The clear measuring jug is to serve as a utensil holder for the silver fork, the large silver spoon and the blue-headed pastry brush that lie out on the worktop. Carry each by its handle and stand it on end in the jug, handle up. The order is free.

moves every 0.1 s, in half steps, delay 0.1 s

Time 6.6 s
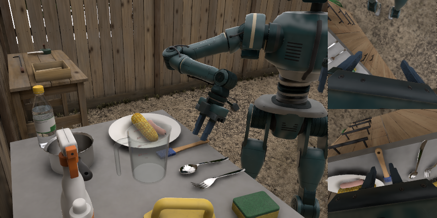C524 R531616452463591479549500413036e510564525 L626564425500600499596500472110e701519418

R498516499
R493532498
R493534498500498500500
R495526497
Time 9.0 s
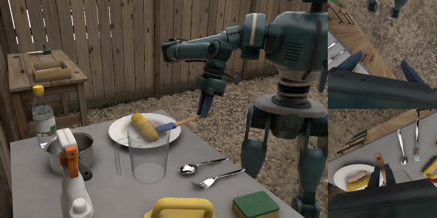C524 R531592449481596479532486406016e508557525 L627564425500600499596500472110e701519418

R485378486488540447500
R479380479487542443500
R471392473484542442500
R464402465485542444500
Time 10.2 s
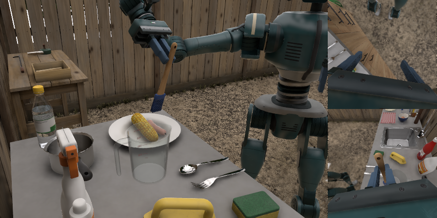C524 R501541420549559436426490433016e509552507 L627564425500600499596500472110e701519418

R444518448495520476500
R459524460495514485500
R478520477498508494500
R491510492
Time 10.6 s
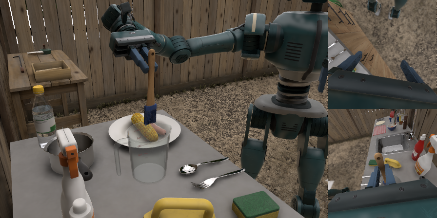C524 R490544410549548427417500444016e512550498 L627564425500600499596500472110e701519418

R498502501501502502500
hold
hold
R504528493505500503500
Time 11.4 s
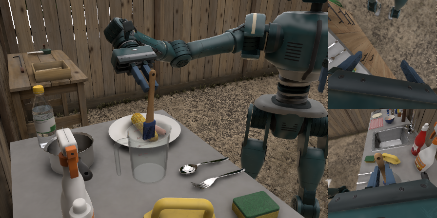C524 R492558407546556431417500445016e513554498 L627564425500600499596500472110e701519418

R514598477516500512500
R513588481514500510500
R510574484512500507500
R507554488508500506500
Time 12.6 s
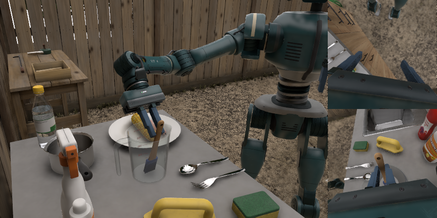C524 R495585400540569440417500445016e516561493 L627564425500600499596500472110e701519418

hold
hold
R501498502
R498480515501496504500
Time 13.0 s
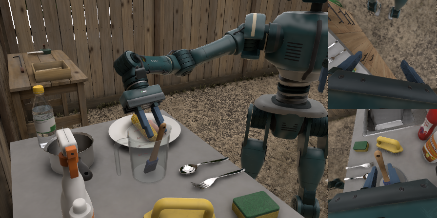C524 R495585400540569440417500445030e516561493 L627564425500600499596500472110e701519418

R500460529500492508500
R515452542504480520500
R537458547507468531500
R558472547510460541500
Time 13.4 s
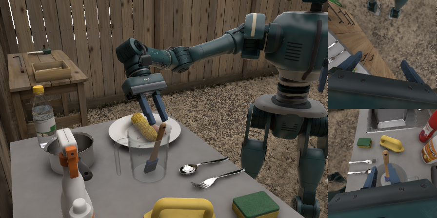C524 R497577407538574445423493437030e514559497 L627564425500600499596500472110e701519418

R568488546511456545500
R575504542513452548500
R576512538513450548500e498502507
R576522531515452548500
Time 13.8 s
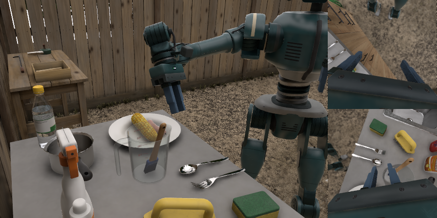C524 R512575416525589462452478415030e511557504 L627564425500600499596500472110e701519418

R575528527515452548500
R577536525513450548500
R573544522513450548500
R570554518513452548500
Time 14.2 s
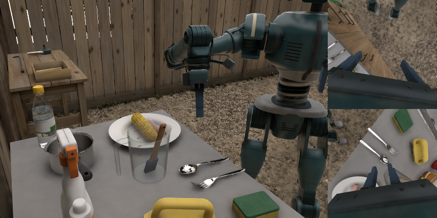C524 R528582422503597476493476403030e512558503 L627564425500600499596500472110e701519418

R565564516513452548500
R558578514512454547500
R549588510511458543500
R533588507510466534500
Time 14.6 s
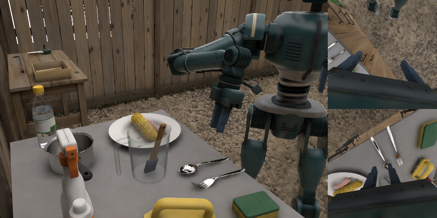C524 R541597425476595480532489406030e514562498 L627564425500600499596500472110e701519418

R520584504508474525500
R509572502505484515500
R504558501502492508500
R500532500
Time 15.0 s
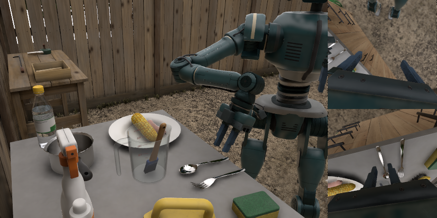C524 R544613426464591480548500412030e517568495 L627564425500600499596500472110e701519418

hold
R498500501498500501500
hold
hold
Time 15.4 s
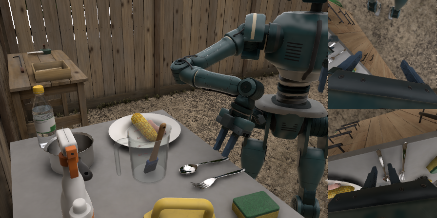C524 R544616426463591479548500412030e518569496 L627564425500600499596500472110e701519418

R498512499
R495524497
R493530498
R493528498
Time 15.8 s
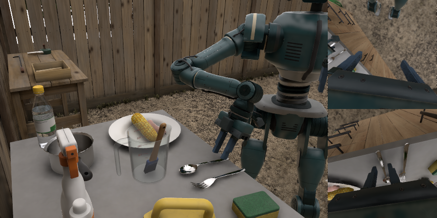C524 R544619426463591479548500412030e518570496 L627564425500600499596500472110e701519418

R495522497
R498516499
hold
R498504501
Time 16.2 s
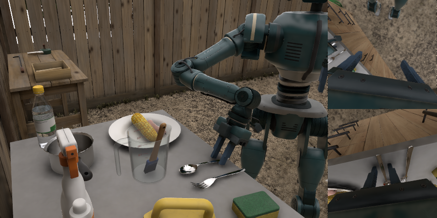C524 R543623425463591479548500412030e518571497 L627564425500600499596500472110e701519418

hold
hold
R498502501502500499470
hold
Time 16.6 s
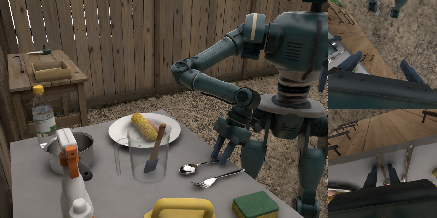C524 R543623425463591479548499412030e518572497 L627564425500600499596500472110e701519418

hold
hold
hold
hold
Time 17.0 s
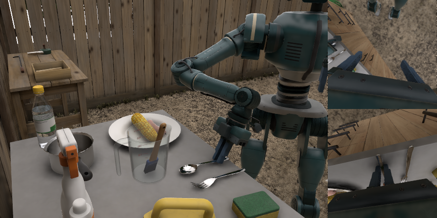C524 R543623425463591479548500412010e518571497 L627564425500600499596500472110e701519418

R504488501500502500500
R511460501499502498500
R515428502498506492500
R518406503496510487500
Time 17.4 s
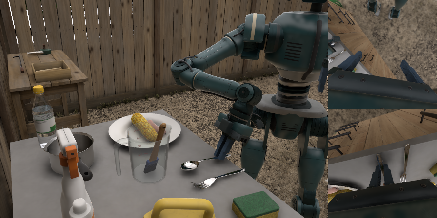C524 R544618425464591480547499412010e518571496 L626564425500600499596500472110e701519418

R515390502494516479500
R511378501493522471500e483450499
R504372501490526461500e479432506
R498368499489532455500e477432515
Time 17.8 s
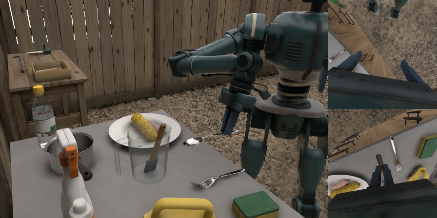C524 R547595426478595479535488407010e516563495 L627564425500600499596500472110e701519418

R489370497487536450500e482450522
R482374495485538444500e485464526
R469384493484542440500
R456396492486544440500
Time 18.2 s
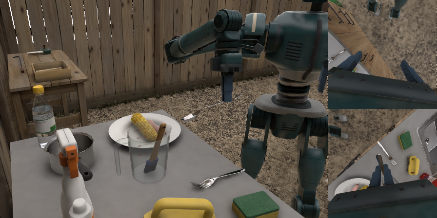C524 R544568425508596472501472404010e512552499 L627564425500600499596500472110e701518418

R443410490486542440500
R431426485484542440500
R415442482484544440500
R398456481484544440500
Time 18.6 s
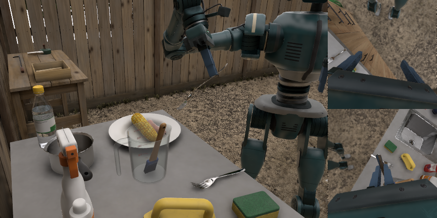C524 R531550423537582456459471413010e509549507 L627564425500600499596500472110e701519418

R387472480485542444500
R380486476486540448500
R382498477488534453500
R393506478490528461500
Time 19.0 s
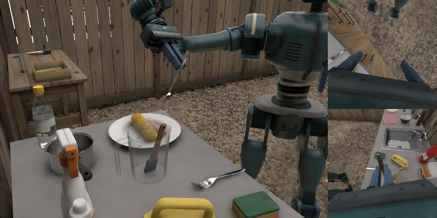C524 R508544418550558436428487432010e508550512 L627564425500600499596500472110e701519418

R413518482493522471500
R435526486494516481500
R460524491497510489500
hold
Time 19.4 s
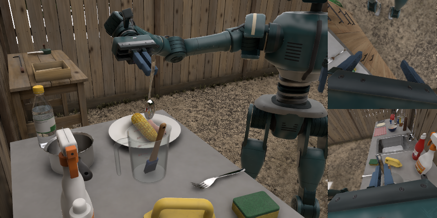C524 R490548415550544426417499444010e509552508 L627564425500600499596500472110e701519418

R498504499
hold
R500500500
hold
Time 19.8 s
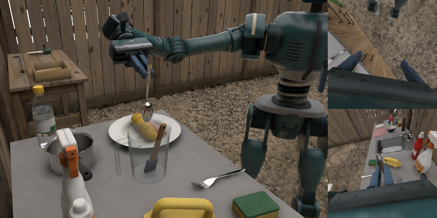C524 R489549415550544425417500445010e509552508 L627564425500600499596500472110e701519418

R503516497502500501500
R506544492507500504500
R511574488511500507500
R512592484514500510500
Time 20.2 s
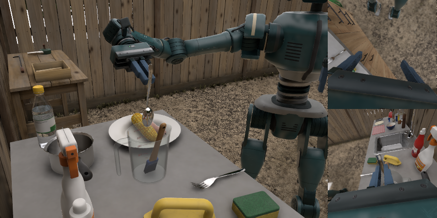C524 R490555414549547427417500445010e509553508 L627564425500600499596500472110e701519418

R514602483516500510500
R514604483517500509500
R514598485516500510500
R510584486514500510500
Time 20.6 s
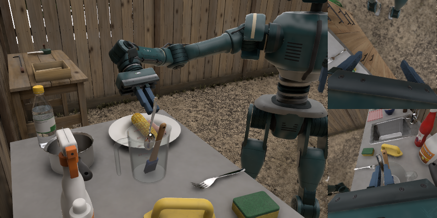C524 R493576410545558433417501445010e511559508 L627564425500600499596500472110e701519418

R509566489511500507500
R508548491507500504500
R505530496505500503500
R502514499
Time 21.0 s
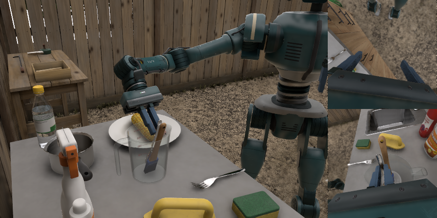C524 R495588408542565437417500445010e512562506 L627564425500600499596500472110e701519418

R500502500501500502500
hold
hold
R500500500500500500520
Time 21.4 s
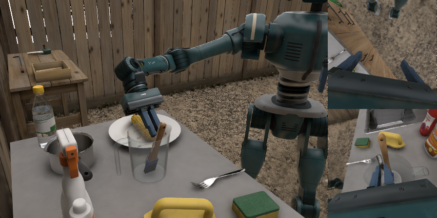C524 R495589408542566437417500445010e512563505 L627564425500600499596500472110e701519418

hold
hold
hold
hold
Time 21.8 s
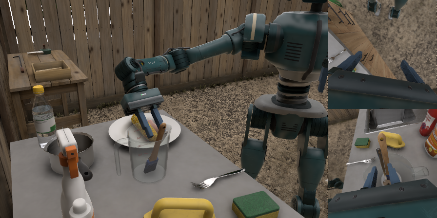C524 R495589408542566437417500445030e512563505 L627564425500600499596500472110e701519418

hold
R498488507501498502500
R499468517502496506500
R512454526504488513500
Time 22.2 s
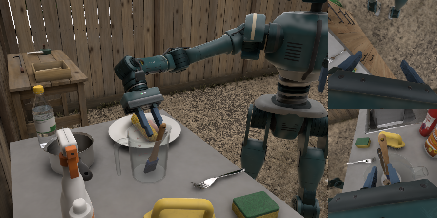C524 R495588409542566438417499444030e512562506 L627564425500600499596500472110e701519418

R536454529506476525500
R559466522509464537500
R577482514511458545500
R586494507513454548500
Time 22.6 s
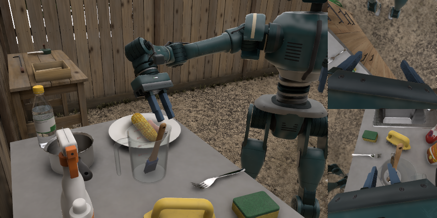C524 R504580414537577449431487429030e510558509 L627564425500600499596500472110e701519418

R591504504513454550500
R592512499513454550500
R591520496515454548500
R588528494515454548500
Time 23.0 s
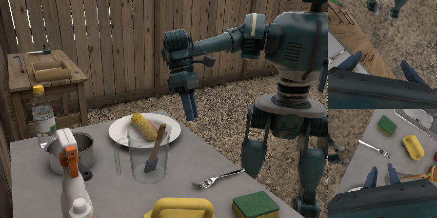C524 R522581415520592466465475410030e511556505 L627564425500600499596500472110e701519418

R588534492513452550500
R583542492513452550500
R580548488513454548500
R574560488513456548500
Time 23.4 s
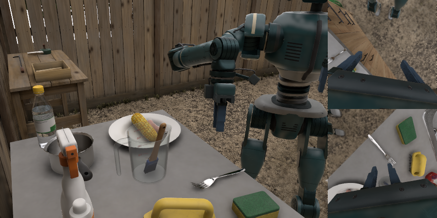C524 R540589413495597478506479403030e515557493 L627564425500600499596500472110e701519418

R566570490513456548500
R552580493511460543500
R534580494510470533500
R518574497507478523500
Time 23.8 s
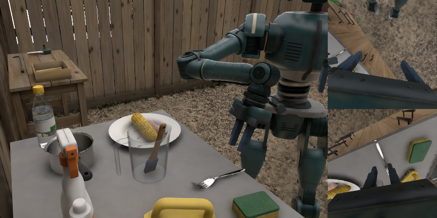C524 R552604411469593481539494408030e523561481 L627564425500600499596500472110e701519418

R508564500504486513500
R502544501502494506500
R500522500
hold
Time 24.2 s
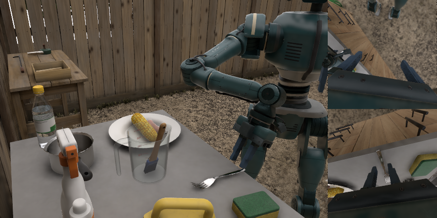C524 R554615411463591480547500412030e526565479 L627564425500600499596500472110e701519418

R500500500
hold
R498506501
R496520499
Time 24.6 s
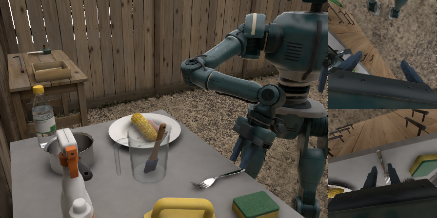C524 R554616411463591480547500412030e526565479 L627564425500600499596500472110e701519418

R493530498
R495528497
R496524499
R498518499
